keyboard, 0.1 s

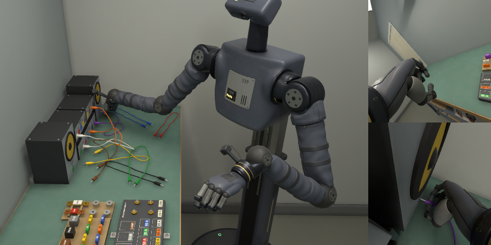R -424 919 1752, -37 93 7, -2 -8 100, 0, tips 18 36 105, 20 57 108, 7 45 62, -10 43 56, -22 42 51. L 66 665 711, -44 82 -37, 63 57 53, 9, tips 18 -30 106, 18 -65 108, 7 -43 74, -10 -40 66, -21 -39 59. Base. Camera 929, 1 48 88, 100 -2 0

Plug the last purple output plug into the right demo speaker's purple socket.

R> r1 thumb -1 -4 3 index -1 4 3
